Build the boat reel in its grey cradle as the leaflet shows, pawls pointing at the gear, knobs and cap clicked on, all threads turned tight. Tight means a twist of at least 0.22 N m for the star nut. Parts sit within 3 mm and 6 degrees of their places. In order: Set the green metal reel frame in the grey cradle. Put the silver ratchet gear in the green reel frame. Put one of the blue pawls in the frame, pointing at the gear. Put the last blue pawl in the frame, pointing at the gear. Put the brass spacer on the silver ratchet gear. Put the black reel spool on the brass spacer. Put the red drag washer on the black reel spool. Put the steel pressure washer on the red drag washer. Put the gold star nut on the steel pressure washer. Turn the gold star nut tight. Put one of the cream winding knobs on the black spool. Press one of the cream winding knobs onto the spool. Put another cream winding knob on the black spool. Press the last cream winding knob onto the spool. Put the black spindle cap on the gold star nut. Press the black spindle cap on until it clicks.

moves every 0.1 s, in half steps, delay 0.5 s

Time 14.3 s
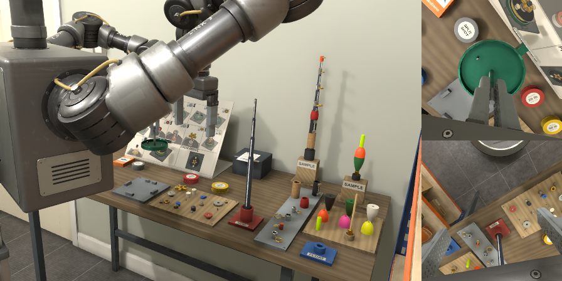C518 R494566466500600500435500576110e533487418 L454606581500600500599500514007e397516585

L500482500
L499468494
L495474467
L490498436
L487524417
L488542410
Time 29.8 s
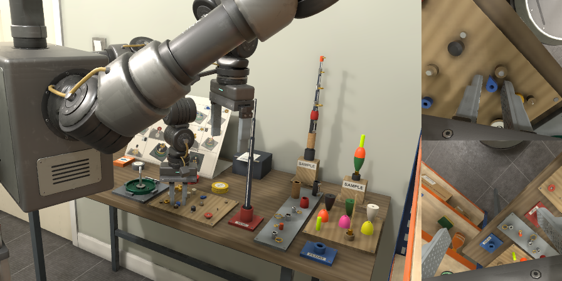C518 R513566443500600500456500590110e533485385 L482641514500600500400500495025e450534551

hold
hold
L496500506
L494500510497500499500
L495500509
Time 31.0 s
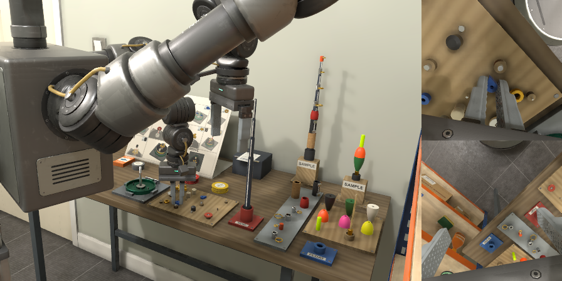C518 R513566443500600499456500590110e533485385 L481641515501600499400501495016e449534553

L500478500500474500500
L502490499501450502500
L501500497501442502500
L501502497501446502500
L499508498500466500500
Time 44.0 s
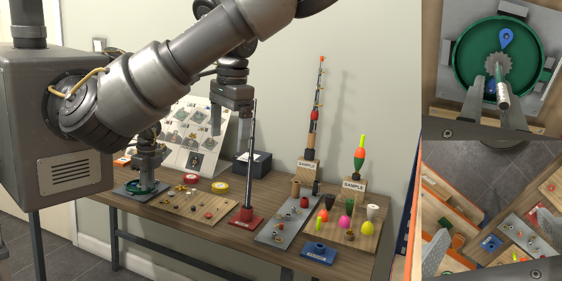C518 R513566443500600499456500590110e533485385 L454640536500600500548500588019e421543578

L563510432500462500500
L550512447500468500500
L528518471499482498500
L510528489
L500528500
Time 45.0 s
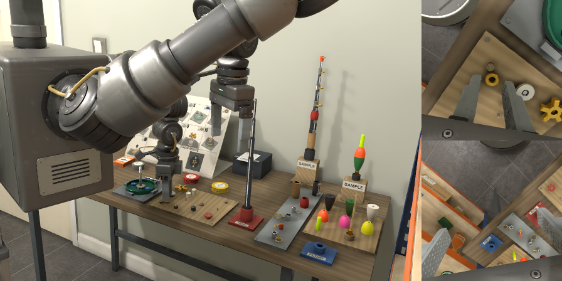C518 R513566443500600499456500590110e533484385 L473640517500600500511500599028e441546562

L498500501500500500472
hold
hold
hold
hold
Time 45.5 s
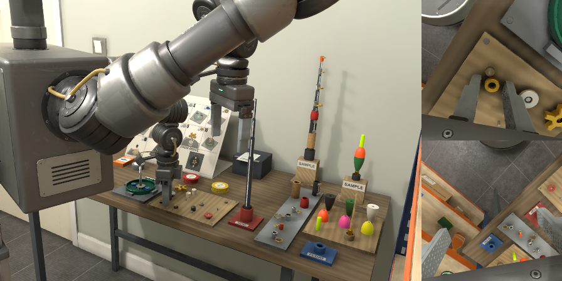C518 R513566443500600500456500590110e533485385 L473641517500600500511500599028e441546561

hold
hold
hold
L499486498
L498470501
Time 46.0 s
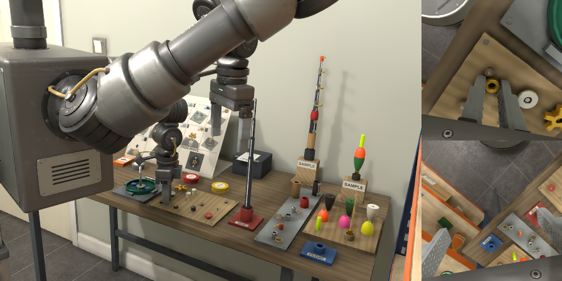C518 R513566443500600499456500590110e533485385 L473641517500600500511500599017e441547561

L485452514e486454518
L468444531e474432524
L454444544500502500500e454430539
L446448550e439446549
L442450554498502501500e430456549
L442450554
L442450554500502500500
L444452551
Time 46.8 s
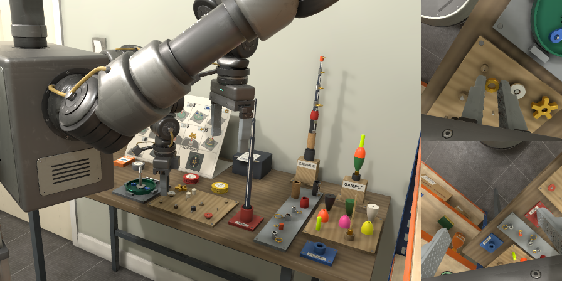C518 R513566443500600499456500590110e533485385 L469631521500600501511499599017e436534566

L455460541501502502500
L466470532501502502500
L482484518
hold
hold
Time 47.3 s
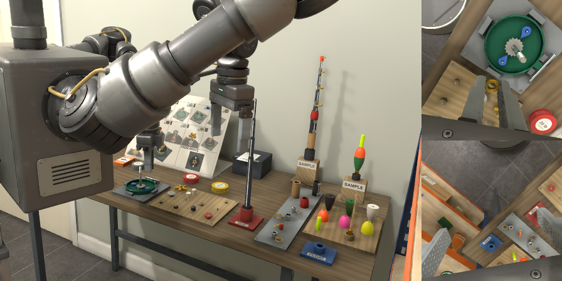C518 R513566443500600499456500590110e533485385 L453617536501600500513500599017e417524579

hold
L500526500
L502548499
L502552499
L501538502499500498500e505526502
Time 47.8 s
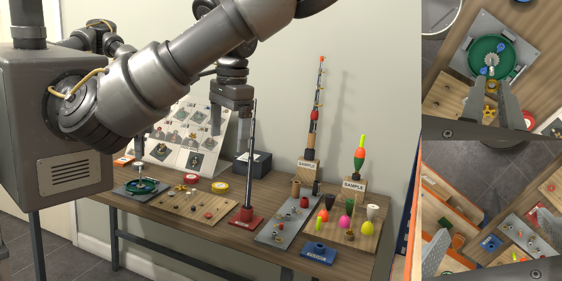C518 R513566443500600499456500590110e533485385 L448613540500600500514500599017e410521581

L500534500
L500538500
L500550500
L500558500
L500558500
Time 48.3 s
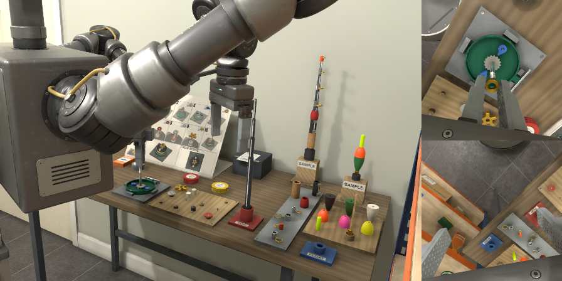C518 R513566443500600499456500590110e533485385 L448622540500600500514500599017e412528582

L500548500
L497528499
hold
L500500500
hold
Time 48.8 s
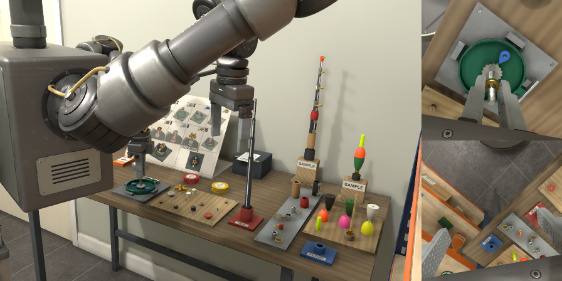C518 R513566443500600499456500590110e533484385 L448634540500600500514500599017e414538582

L500500500500500500510
L500500500500500500509
hold
hold
hold
hold
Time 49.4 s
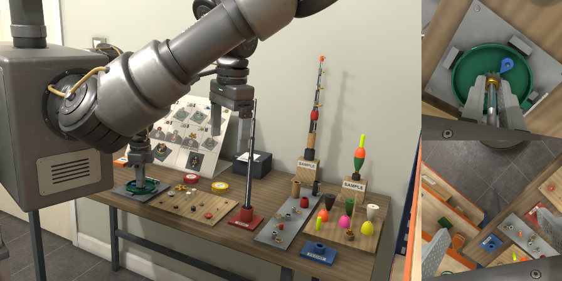C518 R513566443500600499456500590110e533484385 L448639540501600500514500599017e414541582

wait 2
L500474500
L500446500e497452499
L500422500e493432499
L496416502e488430497
L489416519
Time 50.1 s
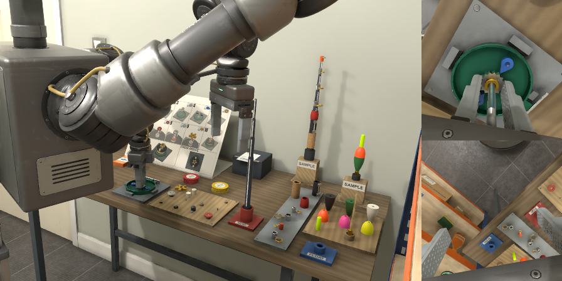C518 R513566443500600499456500590110e533484385 L448639540501600500514500599026e414541582

L480424541501500502510
L466446567
L456466585e402476527
L450478595e399470519
L450478595e403468511
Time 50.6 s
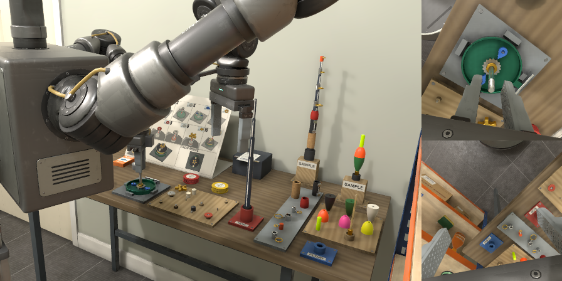C518 R513566443500600500456500590110e533484385 L447618542501600500514500599026e410526582

L450478595
L453478591
L458482580
L467486562
L483492535
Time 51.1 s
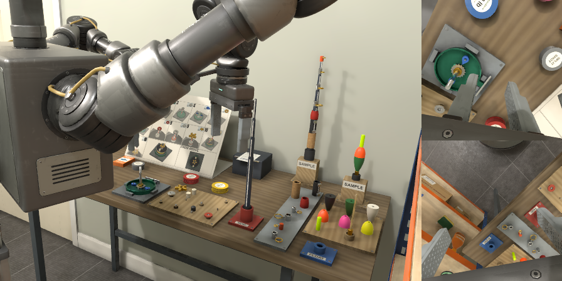C518 R513566443500600499456500590110e533485385 L436610565501600500514500599036e386517587

hold
L500500500501500502500
hold
B500500501
B500500508
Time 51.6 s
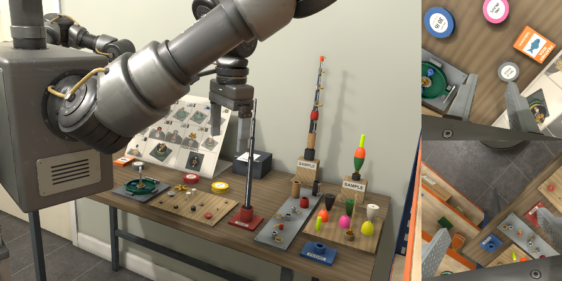C518 R513566443500600499456500590110e533485385 L427606580501600500514500599036e370518588

B500500523
B500500540
R497500503 L496500502 B500500555
L494502502 B500500565
R497498503 B500500572
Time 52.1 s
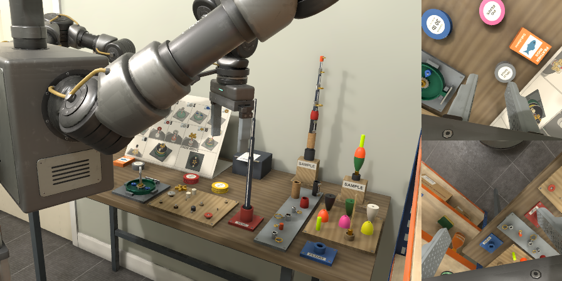C518 R513566444500600499456500590110e533485385 L427606580500600500513500599036e370518588

L498500499 B500500573
B500500572
B500500566
B500500555
B500500542
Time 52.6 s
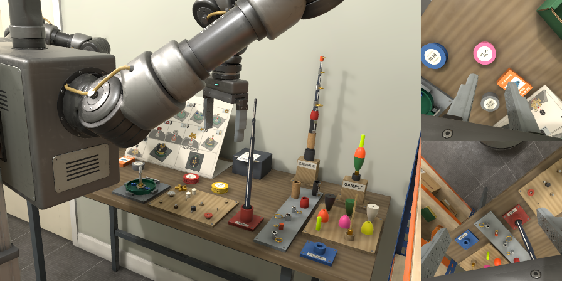C518 R509566466500600499439500579110e540485412 L398607582500600500494500600036e340518579

L504498500 B500500526
R504500498
R504500496 L506498500
hold
hold
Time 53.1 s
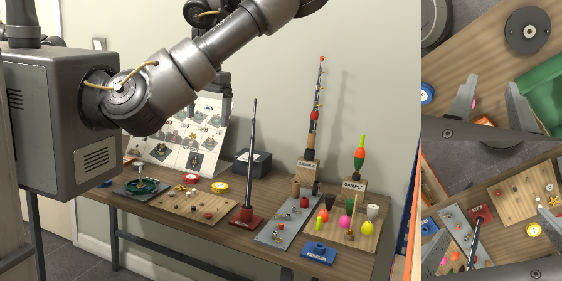C518 R500566488500600499423501564110e542485443 L366607578500600500472500596036e311518562

hold
L486518510
L474538520
L464556528
L458564534
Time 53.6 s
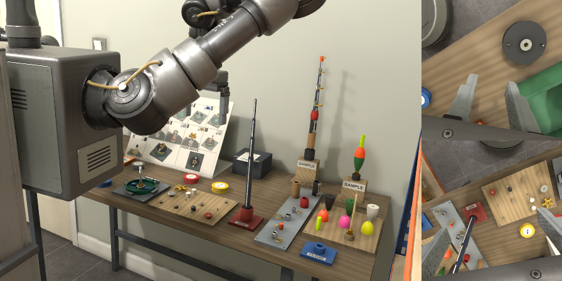C518 R500566489500600499422500563110e542485445 L364606577500600500470500596036e309518561

L452570536
L454568534
L462554528
L472540520e492516498
L486522512
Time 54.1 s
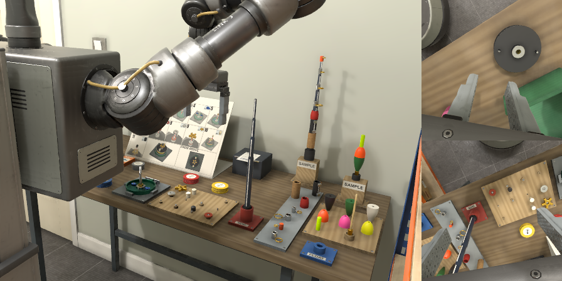C518 R500566490500600499422500563110e542485445 L358616583500600500470500596036e306524561

L496508504
hold
hold
hold
L502518498
